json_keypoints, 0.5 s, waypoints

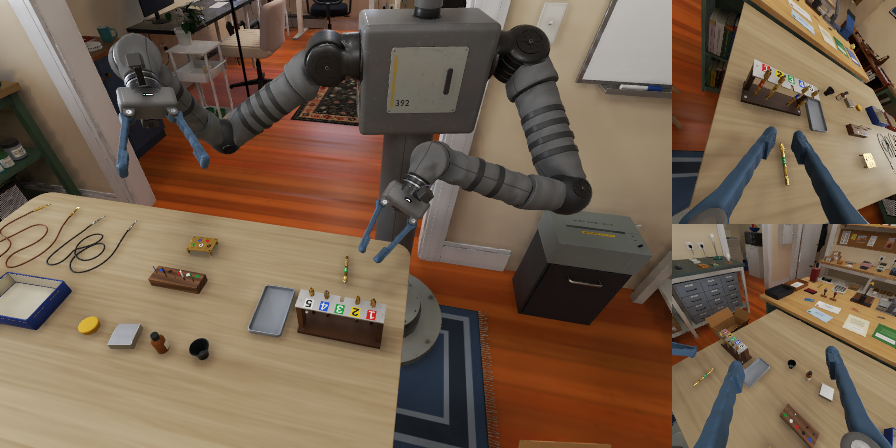R 421 -537 335, 79 35 -49, 51 -83 22, 124. L 434 -145 104, 56 -56 -60, -37 -82 43, 24. Camera 980 -221 692, -74 0 -68, 1 100 -1
{"right": {"points": [325.9, -579.6, 394.3, 384.9, -476.9, 319.7, 457.8, -597.1, 350.8]}, "left": {"points": [366.6, -77.6, 176.6, 426.1, -163.8, 113.9, 442.5, -127.0, 94.9]}}

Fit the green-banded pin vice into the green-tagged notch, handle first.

{"right": {"points": [325.8, -579.8, 394.1, 384.8, -477.0, 319.7, 457.7, -597.2, 350.8]}, "left": {"points": [345.5, -194.8, 156.3, 408.5, -222.2, 55.4, 412.4, -177.9, 55.6]}}
